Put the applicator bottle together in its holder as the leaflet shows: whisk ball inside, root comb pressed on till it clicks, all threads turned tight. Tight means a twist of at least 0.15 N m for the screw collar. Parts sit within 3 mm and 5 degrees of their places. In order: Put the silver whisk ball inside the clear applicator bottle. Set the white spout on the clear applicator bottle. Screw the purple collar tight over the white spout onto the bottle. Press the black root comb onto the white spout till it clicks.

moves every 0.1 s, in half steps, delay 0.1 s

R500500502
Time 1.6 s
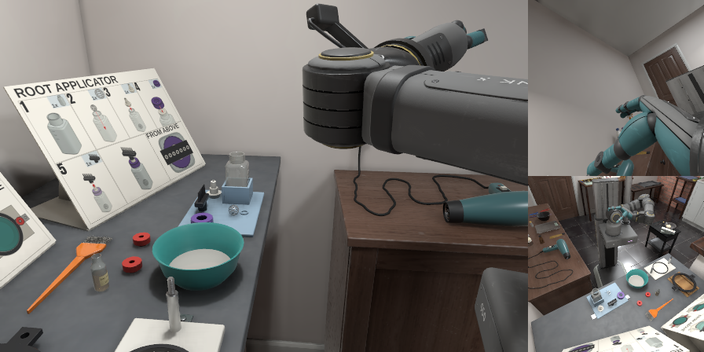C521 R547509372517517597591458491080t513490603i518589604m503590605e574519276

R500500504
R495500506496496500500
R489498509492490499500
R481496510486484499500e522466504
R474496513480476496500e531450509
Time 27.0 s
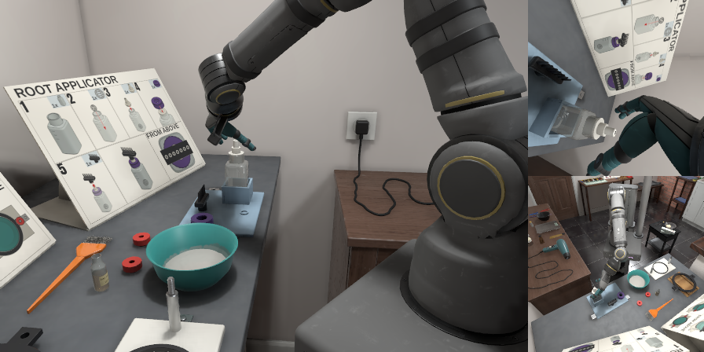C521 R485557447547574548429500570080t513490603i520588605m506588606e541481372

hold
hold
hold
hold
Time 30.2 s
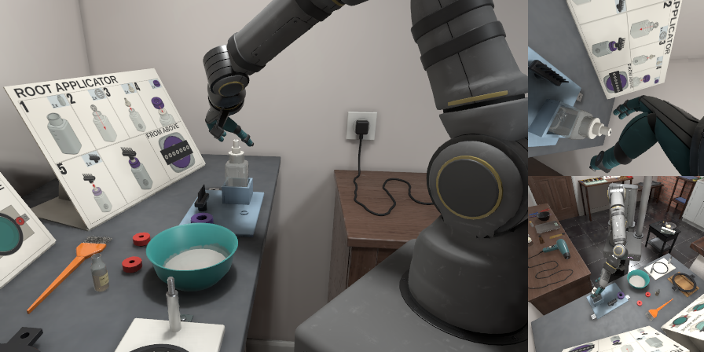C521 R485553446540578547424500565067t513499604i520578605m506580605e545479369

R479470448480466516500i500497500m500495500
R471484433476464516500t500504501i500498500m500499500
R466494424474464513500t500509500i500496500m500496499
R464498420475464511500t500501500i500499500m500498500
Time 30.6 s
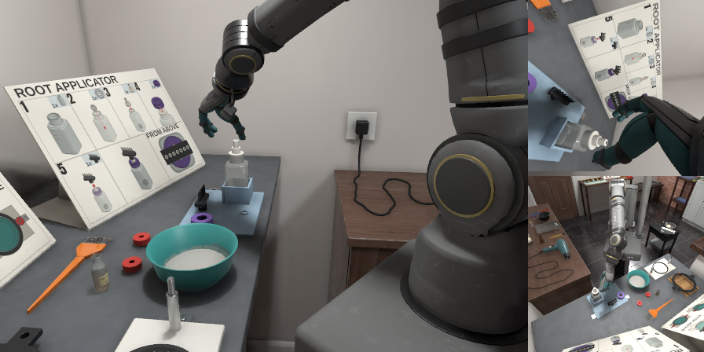C521 R480550435523587543412500547058t513505605i520575605m506576605e551475362

R464498422475464511500m500499500
R466502422473464511500
R469514434473464509500t500498500
R475528447471462507500
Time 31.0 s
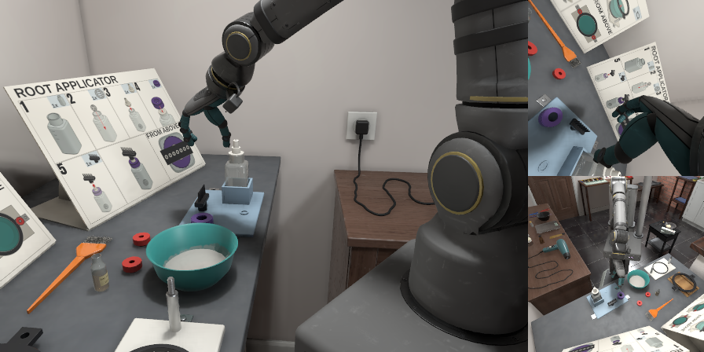C521 R473550421509594533404500527058t513504604i520575605m506575605e553474359

R483552468471462505500
R492570485471462505500
R496582498472464503500
R500586504472464501500
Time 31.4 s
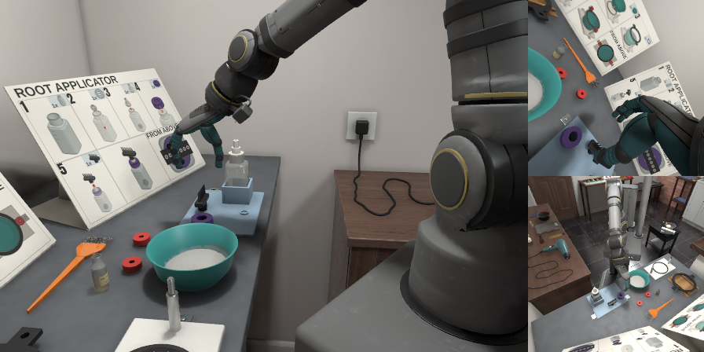C521 R471561416501598517400500504058t513504604i520575605m506575605e554478371

R500580504474466499500
R500572504478470500500
R500554502484478500500
R500536502488486499500
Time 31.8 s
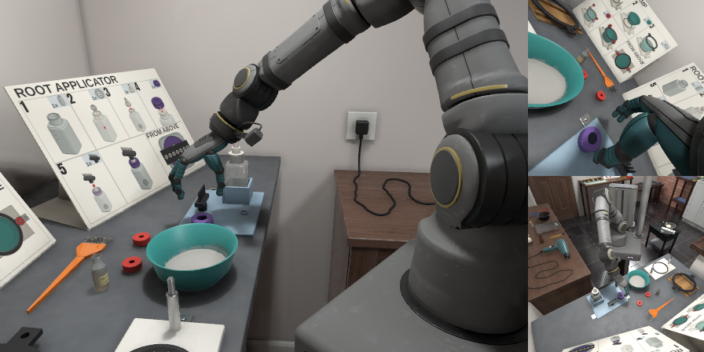C521 R470575416499600503401500485058t513504604i520575605m506575605e554487388

R502520502
hold
R500502500500498500500
R500500500
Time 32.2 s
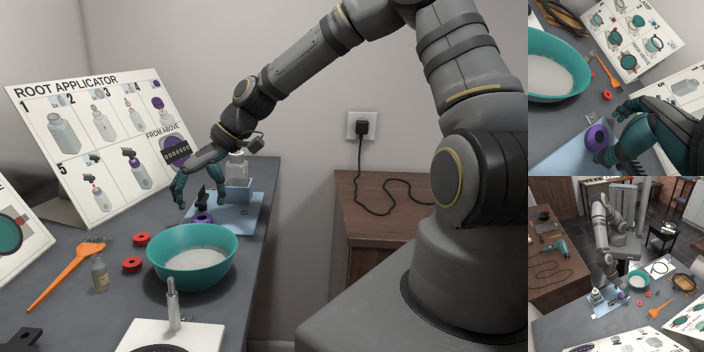C521 R471577416500600500402500482058t513504604i520575605m506575605e554489391

hold
hold
R500522502t500502500i500499500m500499500
R500542502t500507500i500497500m500497500
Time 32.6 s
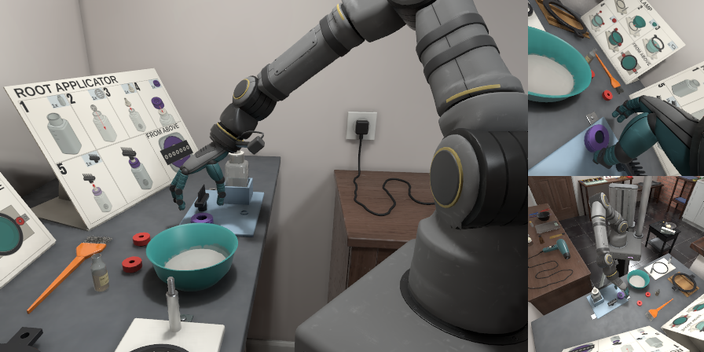C521 R471578416500600500402500481058t513504604i520575605m506575605e554489391

R500550500t500502500i500499500m500499500
R500538500t500499500m500499500
R500522500
R500512502
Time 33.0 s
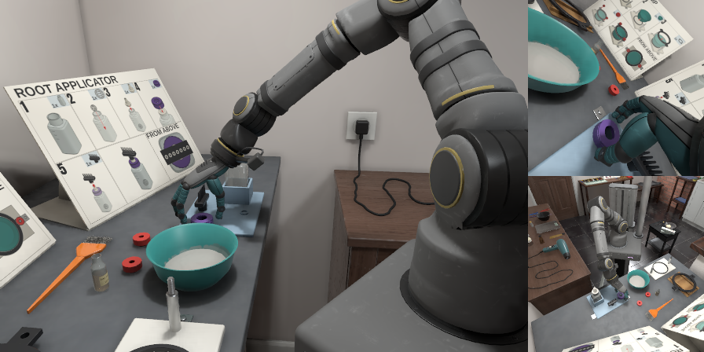C521 R470585416500600500402500481055t513506605i520573605m506573605e553493395

hold
hold
hold
Rt500503500i500498500m500497500
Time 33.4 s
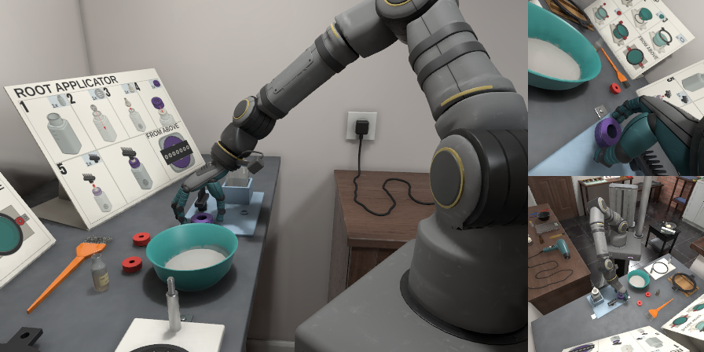C521 R470586416500600500402500482055t513505605i520573605m506573605e552493395

Rt500505500i500496500m500495500
Ri500496500m500495500
Rt500505500i500495500m500495500
Rt500504500i500495500m500495500
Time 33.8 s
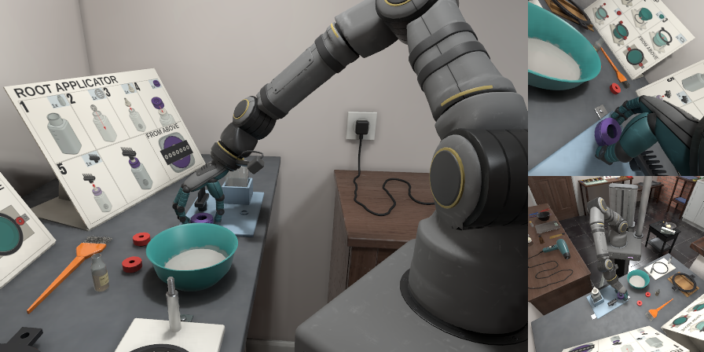C521 R470586416500600500402500482045t513510605i520569605m506568605e552493395

Rt500504500i500495500m500495500
Rt500504500i500495500m500495500
Rt500499500i500495500m500499500
Rt500501500i500499500
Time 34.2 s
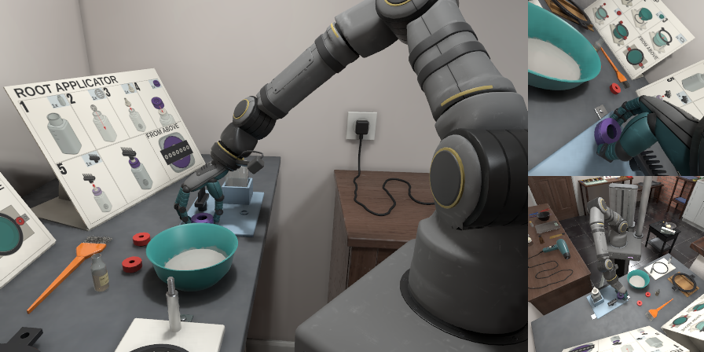C521 R470586416500600500402500482039t513512605i520564606m506564606e552493395

Rt501512498i499495499m500495498
Rt502525495i499490498m499489497
Rt502531491i499486496m499486495
R500496500
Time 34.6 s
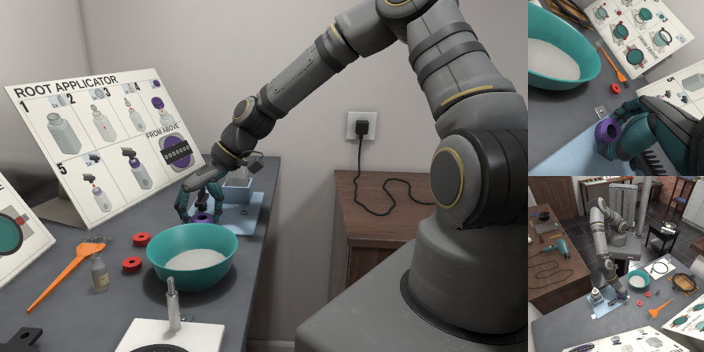C521 R470586416500600500402500482035t513515604i520563605m505563605e552493395

R502476500t502530491i498484496m500484495
R502450500500496500500
R502420500500494500500
R500402500498490500500
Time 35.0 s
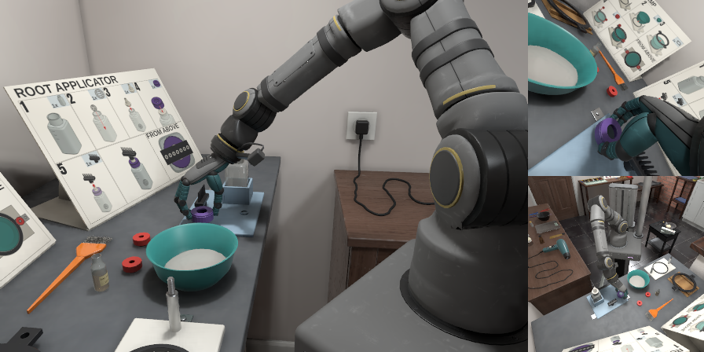C521 R471579416500600500402500480035t512515605i520562605m505562605e554490392

R500388500498490500500
R500380502500490500500
R503378508500490500500
R510386519500488500500
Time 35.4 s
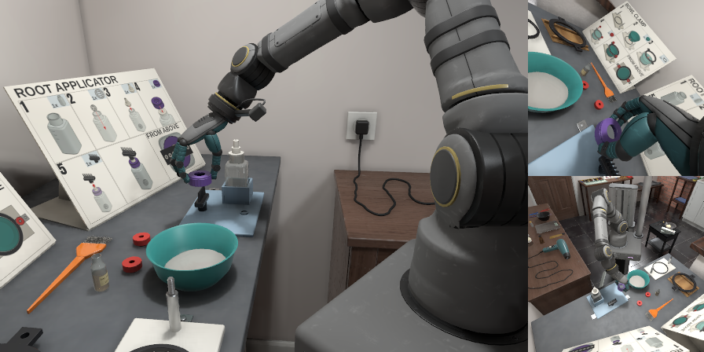C521 R471558416500600500403500474035t512515605i520562605m505562605e556484384

R523416551498488500500
R538450580500488500500
R549480606500488500500
R553496612500488500500
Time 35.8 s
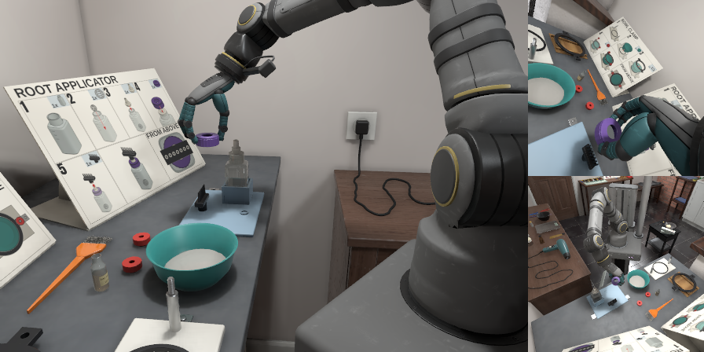C521 R476547428499600500406500467035t512515605i520562605m505562605e557486388

R553504612500490500500
R549512604500490498500
R534534574
R518556540
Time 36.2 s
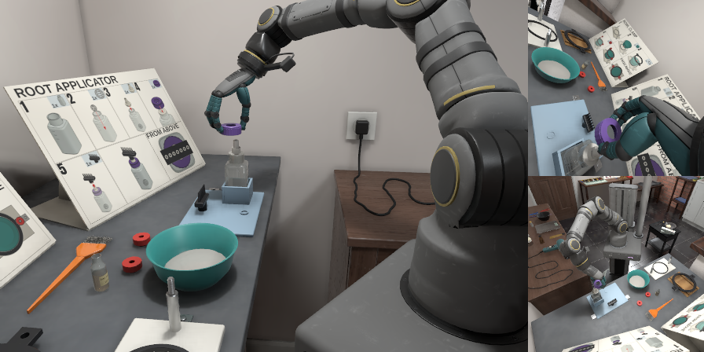C521 R485549446500600500408500461035t512515605i520562605m505562605e556496398

R505558513
R502542502
R500524500
R500512500
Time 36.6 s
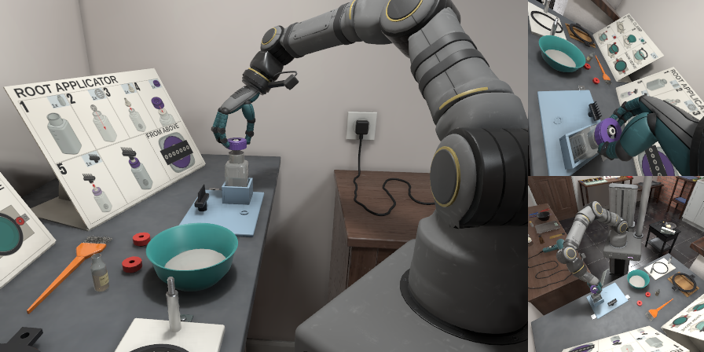C521 R486557448500600500408500461035t512515605i520562605m505562605e556499400

Re506506505
hold
hold
hold
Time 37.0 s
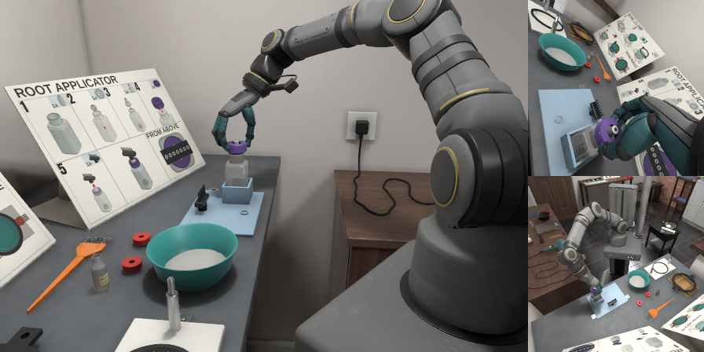C521 R485558448500600500408500461035t512515605i520562605m505562605e557499401

hold
hold
hold
Rt504531490m500486495
R500498498
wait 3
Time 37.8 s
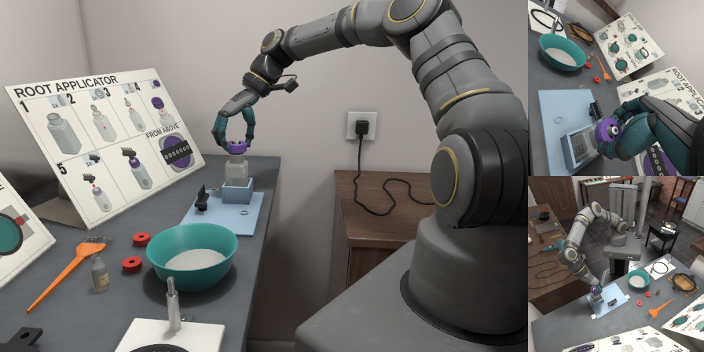C521 R485558447500600500408500461035t514515605i520563605m505562605e557499401

R498500502
R494502501497500488500
R490506501496500477500
R488508501495500473500
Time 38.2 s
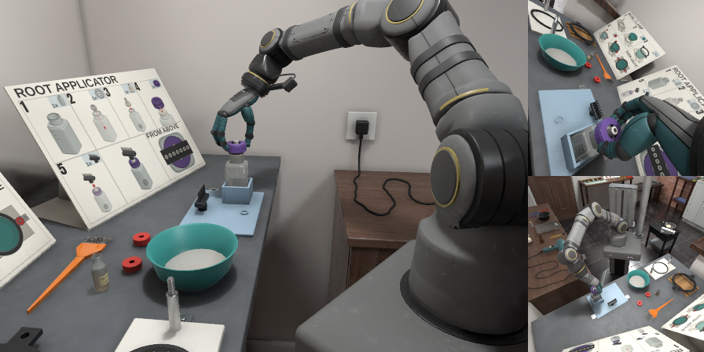C521 R485558448506600499408505461035t514515605i520563605m505562605e554500401

R492508501496500477500
R498506500497500486500t502530490
R502504500
R506502499502500502500
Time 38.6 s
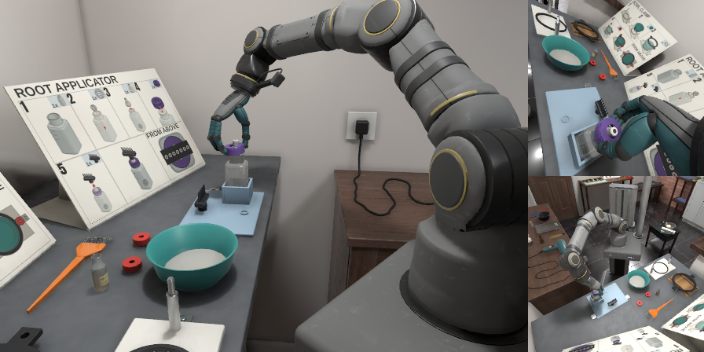C521 R484559448516599497409514460035t514515604i520563605m505562605e549503402

R508502499503500510500
R510500499504500521500
R510502499505500529500
R506504501503500524500
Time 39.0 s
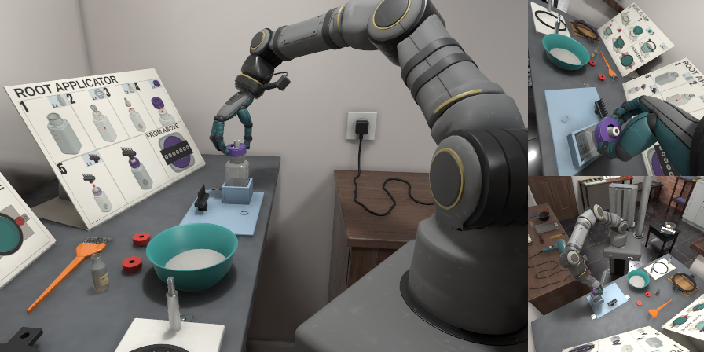C521 R485560447506600499408506461035t514515604i520563605m505562605e554500401

R500508500
R496510502
R496510500
R498508500
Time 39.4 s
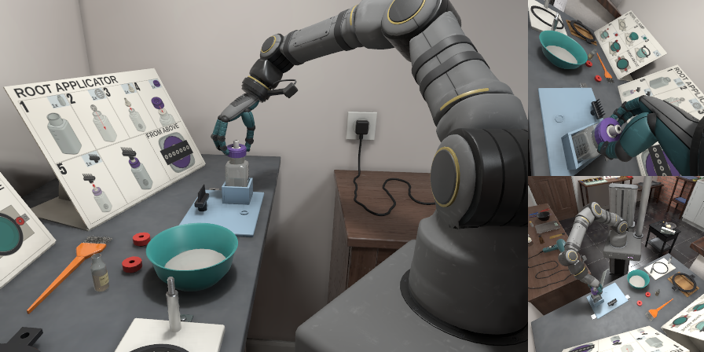C521 R485560447500600500408500461035t514515604i520562605m505562605e557500401

hold
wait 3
Rt501530490m500486496
hold
hold
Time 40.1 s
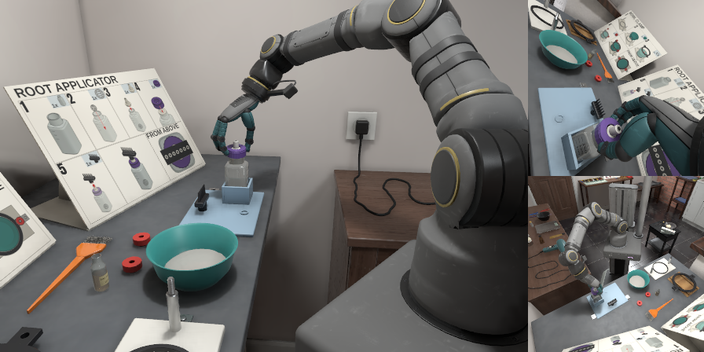C521 R485561447500600501408500461035t513515604i520562605m505562605e557500401

R498506500500516500500t501529492i498485497m500487497
R498504500498558500500
R498504500498600500500t502527493i498486497
R500504502498626500500i498487497m500488497
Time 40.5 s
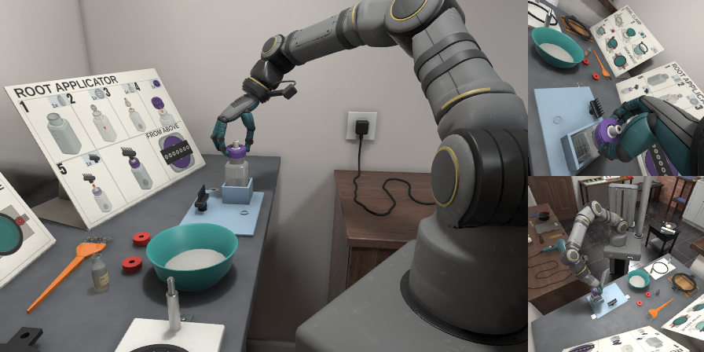C521 R485561447500600500402500479035t511514604i520562605m505562605e559494396

R500502502500632500500t504527493
R502500500500632500500
R500502500500632500500
R500500500502630500500
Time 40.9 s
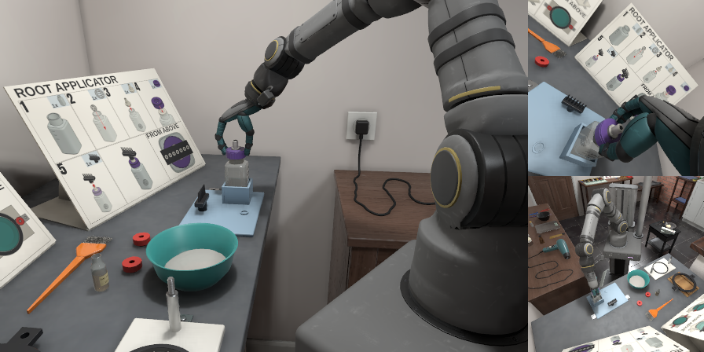C521 R485561447501600499417501556035t511514604i520562605m506562605e552481378

R496500500502632500500
R496498502502632498500t505526493i498488497
R496500504502634498500
R500500504502634496500
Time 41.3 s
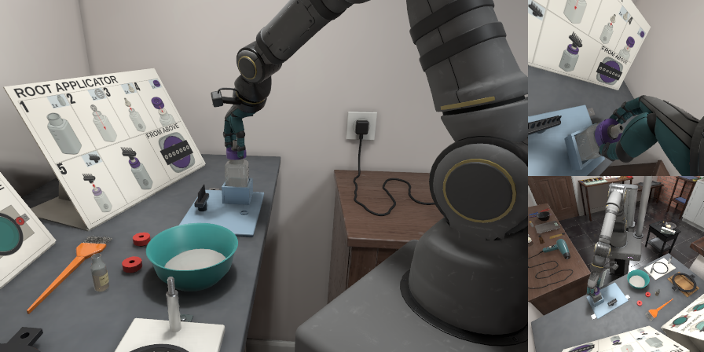C521 R485561447499600498483502598035t511514604i520562605m506562605e536482367

R500500502502634496500
R498502502500634496500
R498500500500634496500
R498500498498632498500
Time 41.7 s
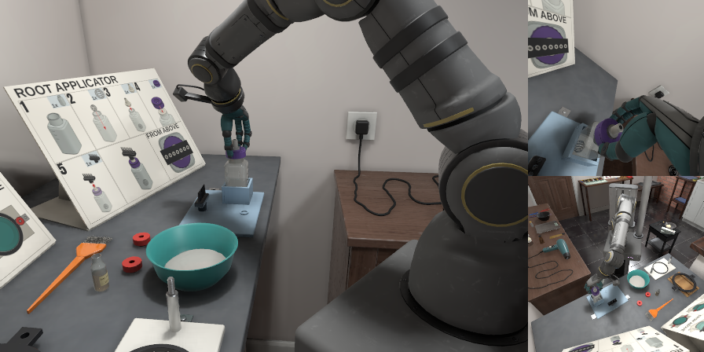C521 R485561448498600500560501580035t512514604i520562605m506562605e520493370

R498502498498616498500
R498502496498574498500
Rt505526493
hold
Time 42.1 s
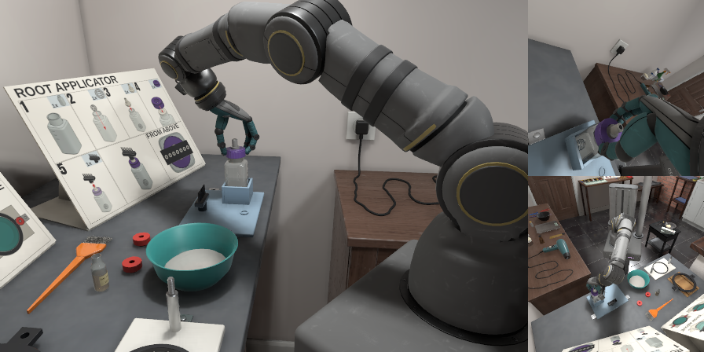C521 R485561448499600501595500530035t512514604i520562605m506562605e513507379

hold
hold
R500498502t502516497i498492499m500493498
R498498502498498500500t500503500i500498500m500499500
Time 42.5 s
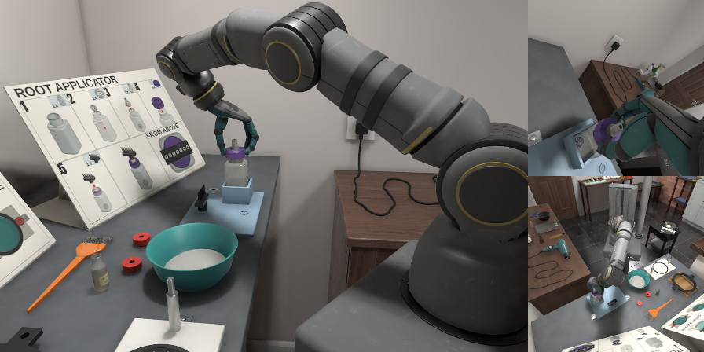C521 R485561447500600500596500529036t514514604i520563605m506562605e513507379

Rt500499500i500501500m500501500
R500498500498494500500t500499500i500501500m500501500
R500498500500458502500t500499500i500502500m500502500
R502498502500416502500t500498500i500502500m500502500
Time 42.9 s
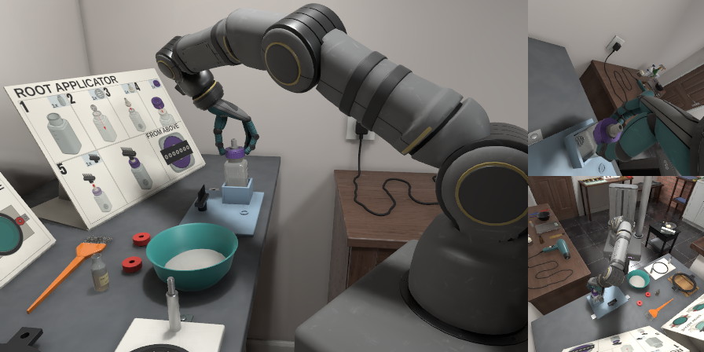C521 R485561448500600499593500536040t514512605i520565606m506565606e514506378

R502496500500384502500t499493500i500507500m500507500
R502498498500374502500t499494500i500506500m500507500
R500498498500374502500t499497500m500505500
R500500498500374502500m500501500
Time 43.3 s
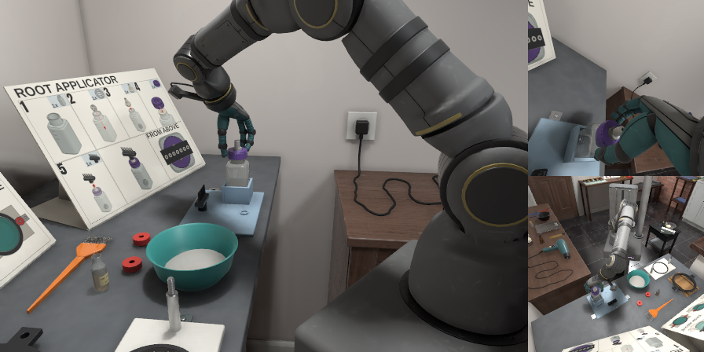C521 R485561447500600499545501589052t513506605i520571606m506571606e525488368

R502500500500374502500t500501500
R500502500500374502500
R500500502500382502500
R502500502502390502500
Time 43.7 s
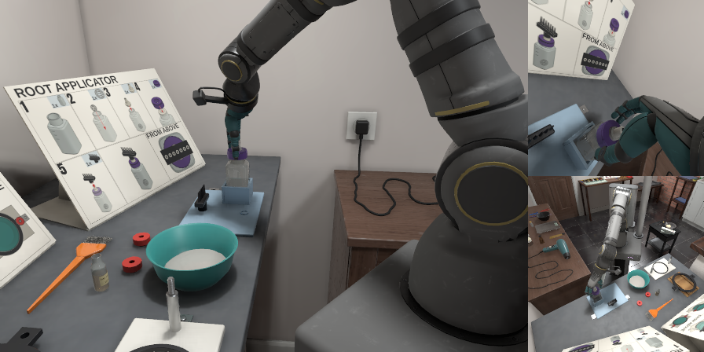C521 R485561447501600498471502596051t513507605i520571606m506571606e539480368

R502498504502396502500
R502500504500396502500
R499498506498394504500
R498498504497386506500
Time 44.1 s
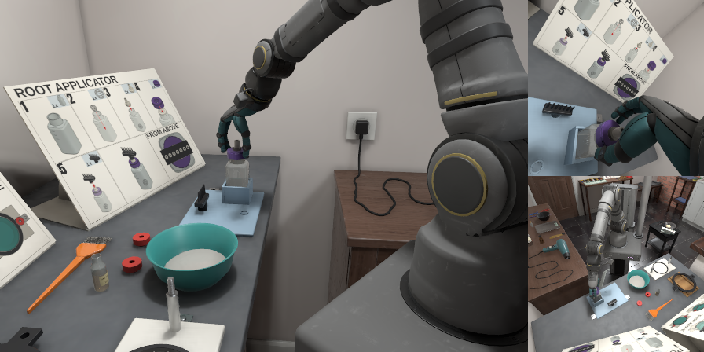C521 R485561447502600500419502559051t513507605i520571606m506571606e551481378

R498496504497378506500
R498494502497374506500
R500496504498372504500
R502498502498374504500
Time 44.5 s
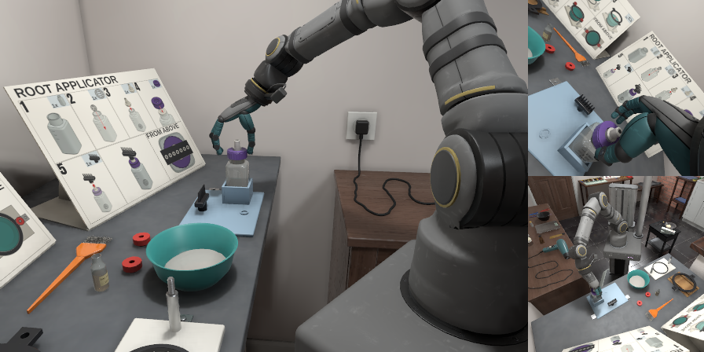C521 R485560447500600500401500487051t513507605i520571606m506571606e557492395

R502502502498384502500
R502502500498422500500
R502502500498462500500
hold
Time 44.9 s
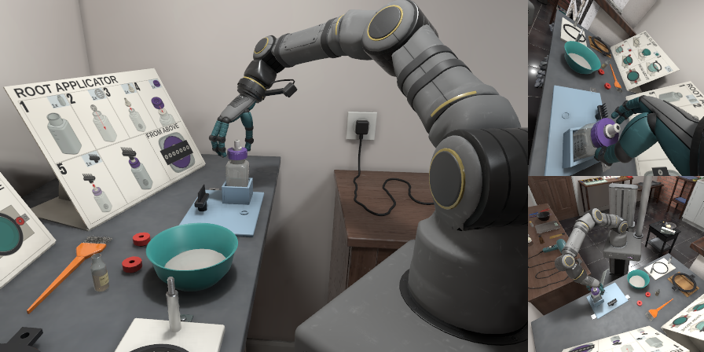C521 R485561448500600499422499438051t513507605i520571606m506571606e550506404

hold
hold
Rt500503500i500497500m500496500
R502500500t500504500i500496500m500495500
R504502498502502498500t500504500i500495500m500495500
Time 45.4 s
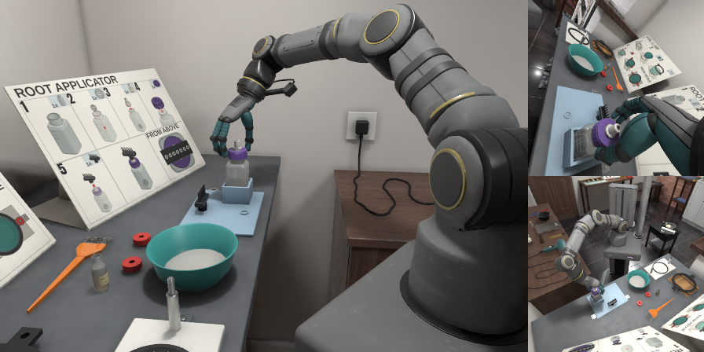C521 R485561447500600499422499438047t513509605i520569606m506568606e550506405

Rt500504500i500495500m500494500
R504500498500504500500t500504500i500495500m500494500
Rt500504500i500494500m500494500
R500500500500514500500t500499500i500494500m500499500
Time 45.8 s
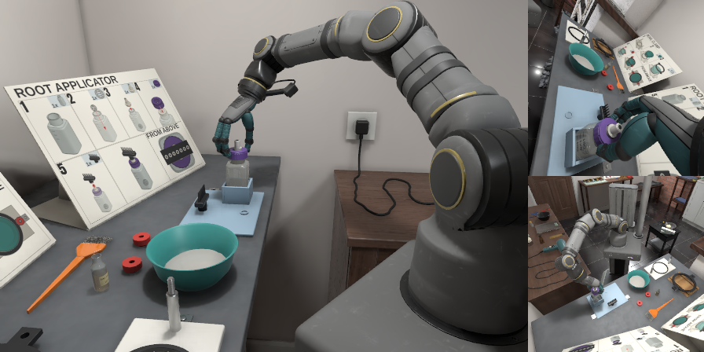C521 R486561447500600499421499439039t513512605i520564606m506562606e551505404

R500500500500548500500t500507499i499497499m500497498
R500502500500588498500t501517497i499494498m499493497
R502502500500616500500t503526494i498490498m499489496
R502504500500626500500t503526494i499489498
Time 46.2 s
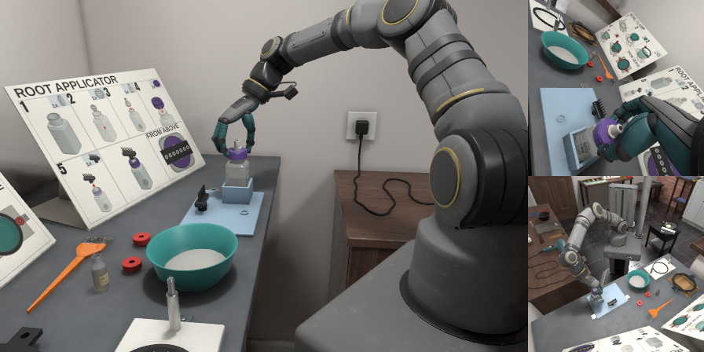C521 R485561447500600499403500477036t512513604i520562605m505561605e557495397

R502504500500628500500i499487497m500487496
R502506498500628498500t503525494
R500506498500626498500i498487497
R500504498500626498500
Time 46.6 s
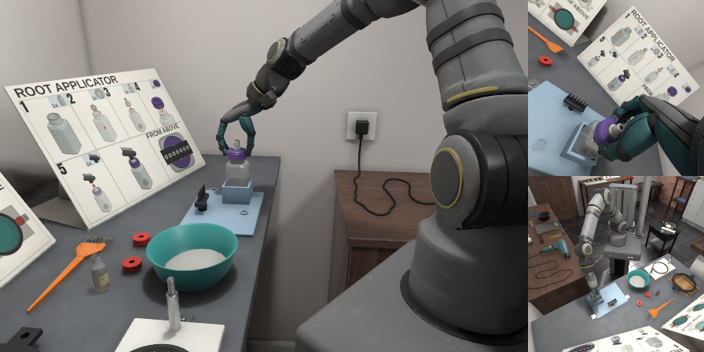C521 R486562447501600499415501553035t512514604i521562605m505561605e553482381

R500502498500626500500
R498500498500626500500
R498500498502626498500
R498500500502628496500
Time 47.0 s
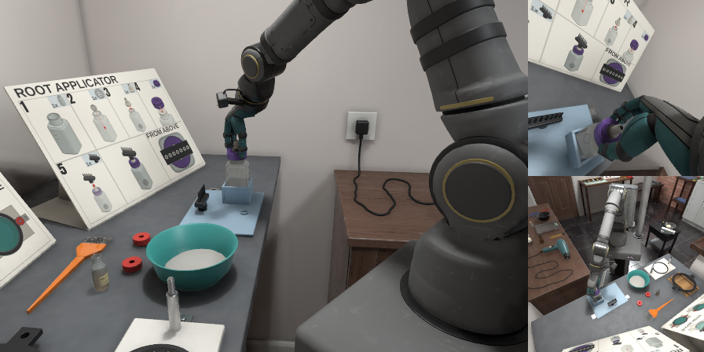C521 R486562447499600498475502597035t512514604i521562605m505561605e538481367

R500500502502628496500
R498500502502628496500
R498500500502628496500
R498500500502628496500
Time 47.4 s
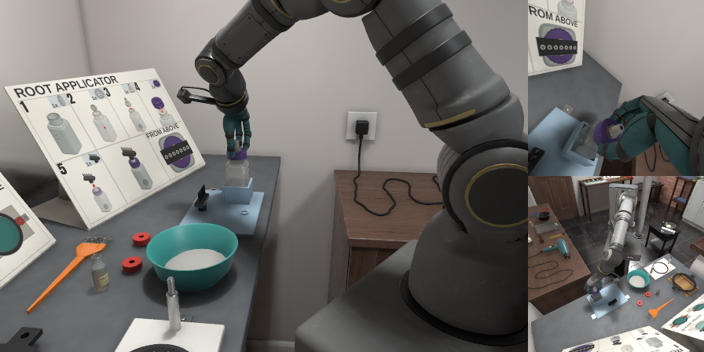C521 R486562448499600499551501586035t512514604i520562605m505561605e523489367

R498500500500628498500
R498500500500616498500
R498500498498578498500
R498502498498538498500
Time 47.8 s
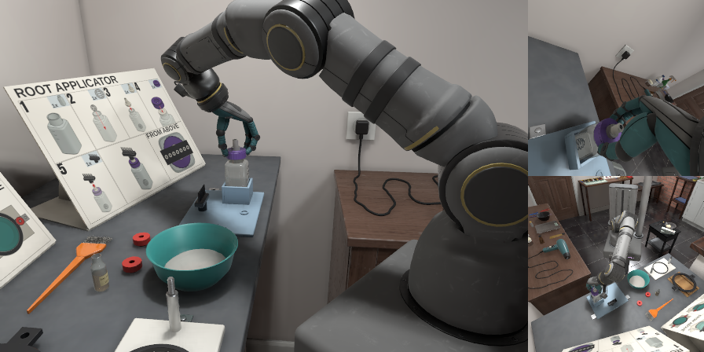C521 R486562448500600500594500534035t512514604i520562605m505561605e513506377

hold
hold
R500500500
hold
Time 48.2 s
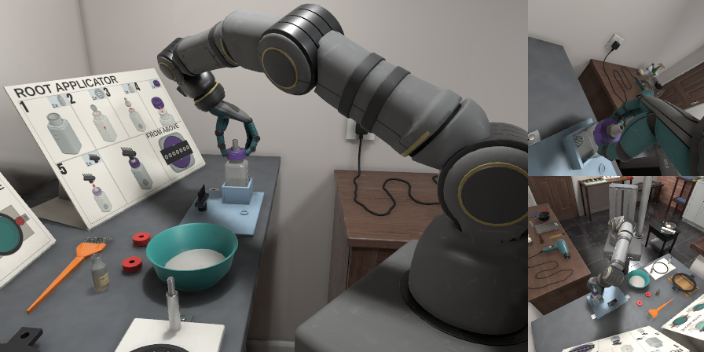C521 R486562447500600499596500529035t512514604i520562605m505561605e512508378

Rt502513498i499494499m500494499
R500498500502498502500t499500500i500499500m500499500
Rt500499500i500501500m500501500
R500496500t500499500i500502500m500502500
R502496502500478500500t500499500i500502500m500502500
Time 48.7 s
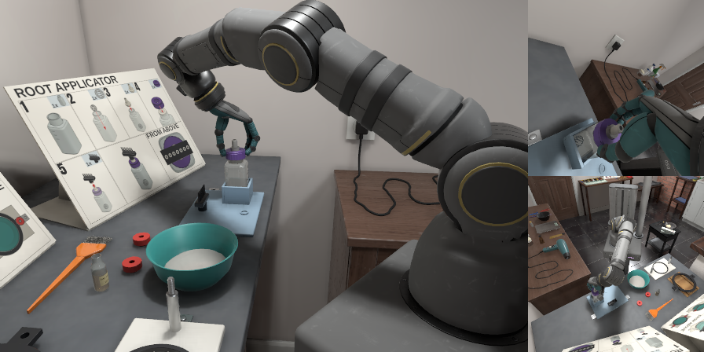C521 R485561447500600500595500530039t512511605i521564605m505563605e512507377

R502496502500438500500t500498500i500503500m500502500
R502498500500398500500t500494500i500507500m500507500
R502498498500378500500t501496500m500507500
R502500498500374500500i499504500
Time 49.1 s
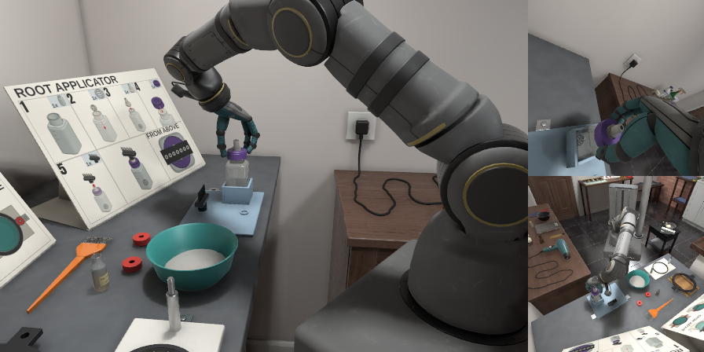C521 R486561447500600500569500572050t512507605i521570605m505569605e518494368

R500500500500374500500
R500502500500372502500t500501500
R500500500500372502500
R502500500500378502500
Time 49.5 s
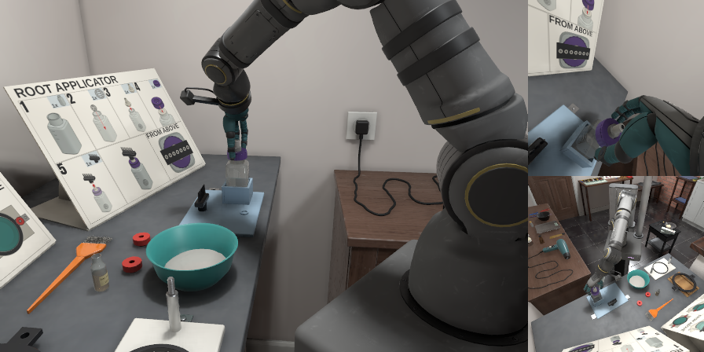C521 R485562447500600499498501600051t513507605i520571605m505571605e533482365

R502498502502390502500
R502498504502398502500
R502498504500402502500
R502498504500400502500
